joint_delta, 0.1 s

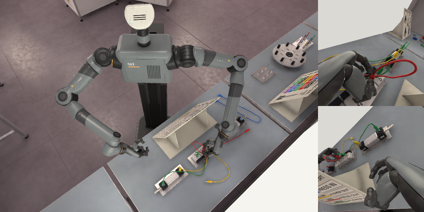R joints 48 54 -70 103 115 -48 48, 423 3 147, -73 63 -27, 60 40 -69, 12, tips 17 27 108, 26 66 109, 6 44 75, -13 40 66. L joints -17 77 -17 104 133 -25 -9, 422 346 78, 0 -77 -63, -98 -13 15, 0, tips 17 -33 107, 25 -56 109, 6 -45 63, -14 -43 56. Torso joints 809. Base. Camera 893 156 1314, -53 -7 -84, -6 100 -4

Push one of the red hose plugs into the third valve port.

R501497500496500499501501t500500500i500500500m500500500r500500500 L509476494479493488489499t504483491i499516488m500500500r500500500 B500500500
